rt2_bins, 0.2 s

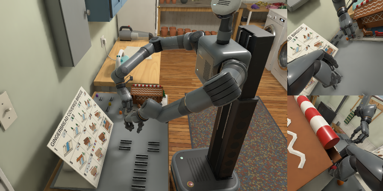R 555 -93 823, -2 9 -100, -30 95 9, 10, tips 17 32 123, 25 58 125, 6 59 124, -14 43 56. L 534 158 876, 0 0 -100, -77 64 0, 24, tips 17 -27 123, 25 -67 124, 6 -67 124, -13 -40 66. Base. Camera 578 965 1638, -9 -82 -56, -99 12 -1

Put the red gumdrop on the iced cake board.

0 128 128 126 128 128 128 255 128 128 128 128 128 128 128 128 128 128 128 128 128 128 128 128 128 128 191 128 128 128 128 128 128 128 128 128 128 128 128 128 128 128
